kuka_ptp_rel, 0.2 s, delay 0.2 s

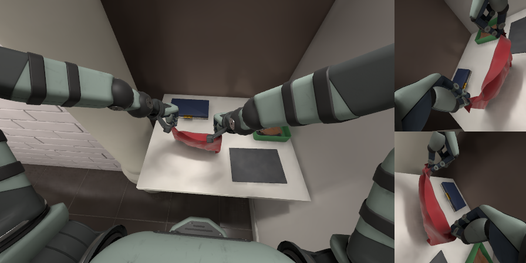R joints 152 -1 29 126 14 9 1, 457 -45 211, 0 1 -100, 95 32 0, 0, tips 14 35 104, 20 40 105, 5 37 104, -8 36 47. L joints 146 25 26 123 18 5 -31, 484 129 211, 0 0 -100, -90 45 0, 0, tips 12 -33 105, 21 -40 105, 5 -38 104, -8 -36 47. Torso joints 788. Base. Head 5 54. Camera 127 7 671, 58 5 -81, 8 -100 0

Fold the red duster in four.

R: PTP_REL {A1 2.00, A2 0.02, A3 1.19, A4 0.16, A5 0.31, A6 -1.87, A7 0.75}
L: PTP_REL {A1 3.74, A2 1.02, A3 -0.46, A4 2.88, A5 1.69, A6 -0.35, A7 2.58}
L: GRIP(0.1)
